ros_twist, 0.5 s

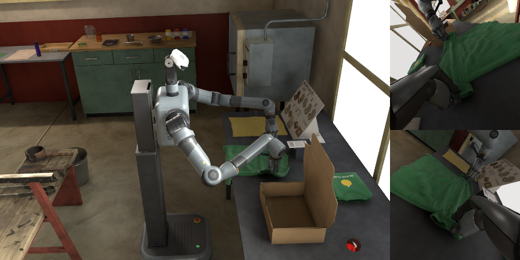R 565 -176 61, -1 -6 -100, 24 97 -6, 0, tips 16 41 124, 24 56 125, 6 55 126, -13 47 121. L 627 191 28, 1 -3 -100, -7 100 -3, 0, tips 16 -38 124, 24 -52 125, 6 -55 123, -13 -48 121. Base. Camera 170 -1769 1210, 0 88 -48, 100 -2 -4

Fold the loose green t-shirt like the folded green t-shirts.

right_twist: {linear: {x: 0.015, y: 0.058, z: 0.055}, angular: {x: -0.14, y: 0.04, z: 0.04}}
right_gripper: {position: 0.000}
right_thumb: {thumb_x: 0.000, thumb_y: 0.000, thumb_z: 0.000}
right_index: {index_x: 0.000, index_y: 0.000, index_z: 0.000}
right_middle: {middle_x: 0.000, middle_y: 0.000, middle_z: 0.000}
right_ring: {ring_x: 0.000, ring_y: 0.000, ring_z: 0.000}
left_twist: {linear: {x: 0.000, y: 0.000, z: 0.000}, angular: {x: 0.00, y: 0.00, z: 0.00}}
left_gripper: {position: 0.000}
left_thumb: {thumb_x: 0.000, thumb_y: 0.000, thumb_z: 0.000}
left_index: {index_x: 0.000, index_y: 0.000, index_z: 0.000}
left_middle: {middle_x: 0.000, middle_y: 0.000, middle_z: 0.000}
left_ring: {ring_x: 0.000, ring_y: 0.000, ring_z: 0.000}
cmd_vel: {linear: {x: 0.000, y: 0.000}, angular: {z: 0.000}}
